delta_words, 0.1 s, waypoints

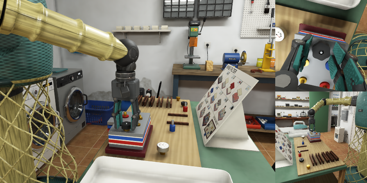R -38 280 622, 0 100 -1, -96 1 27, 45. Base. Camera 1266, 0 27 96, 100 0 0

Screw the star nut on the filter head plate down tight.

R right 1 up 1 ccw 25 B500500500
